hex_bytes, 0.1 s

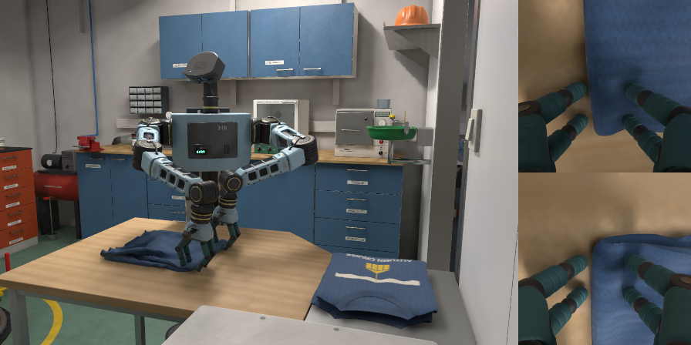R -195 473 1240, -16 99 5, -94 -17 31, 35, tips 19 -24 131, 19 27 131, -19 27 131, -19 -26 131. L -130 474 1427, -16 99 5, -93 -17 31, 34, tips 19 26 131, 19 -25 131, -19 -25 131, -19 26 131. Base. Camera 493, 0 16 99, 100 0 0

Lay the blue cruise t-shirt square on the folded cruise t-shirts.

7F780C8027E07FA7FEC9E8008158008007F28008007F180080080E80080080D8027E77FD7FEC3B8007EC80080080F8008008008008007F2800800800800
